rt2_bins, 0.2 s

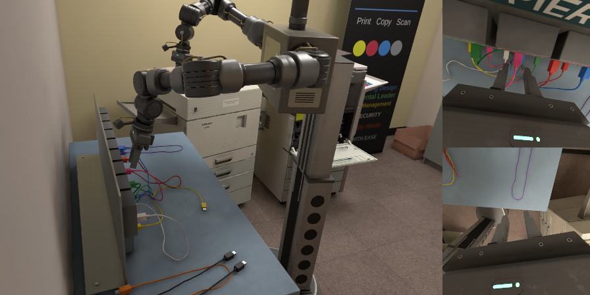R 476 -315 360, 11 7 -99, 53 -85 0, 32. L 639 234 210, 28 7 -96, 24 -97 0, 32. Base. Camera 498 1330 789, -13 -89 -43, -99 12 6

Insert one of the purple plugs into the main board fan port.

0 123 132 96 134 118 122 182 104 129 149 128 128 94 181 128 128 128
